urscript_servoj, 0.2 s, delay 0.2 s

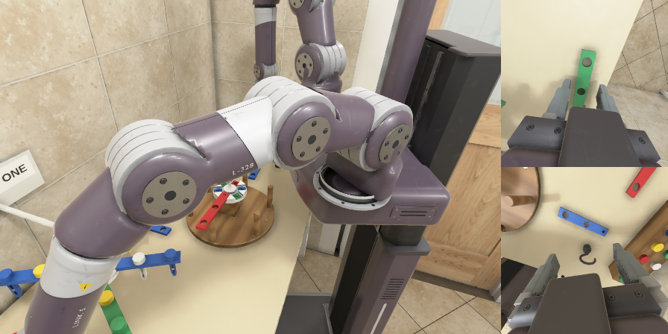R joints 54 20 40 124 1 -4 -72, 193 -371 965, 0 0 -100, 29 -96 0, 94. L joints 30 73 11 64 0 32 133, 481 434 854, 0 0 -100, 29 96 0, 46. Torso joints 839. Base. Camera 235 596 1465, 0 -83 -56, -100 -1 1
servoj([0.9438, 0.3456, 0.6991, 2.1634, 0.0234, -0.0647, -1.2610]) # right
rq_move(0) # right
servoj([0.5273, 1.2800, 0.1914, 1.1102, -0.0054, 0.5621, 2.3237]) # left
rq_move(130) # left
set_torso([0.839])
set_base([0.000, 0.000, 0.0000])

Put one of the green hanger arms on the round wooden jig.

servoj([0.9436, 0.3457, 0.6993, 2.1631, 0.0224, -0.0645, -1.2599]) # right
servoj([0.5266, 1.3743, 0.1858, 1.0368, -0.0055, 0.5472, 2.3245]) # left
set_base([0.000, 0.000, 0.0001])
